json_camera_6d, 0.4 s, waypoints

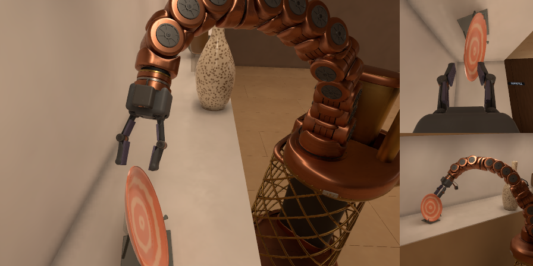R -111 49 446, -17 98 -11, 98 16 -9, 48. Camera 469, 3 -84 -54
{"arm": {"position": [-0.111, 0.049, 0.446], "rotation": [0.071, 0.125, 0.990, 0.983, 0.161, -0.090], "gripper": 0.048}}

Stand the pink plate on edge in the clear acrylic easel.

{"arm": {"position": [-0.100, -0.016, 0.449], "rotation": [0.071, 0.127, 0.989, 0.982, 0.163, -0.091], "gripper": 0.048}}
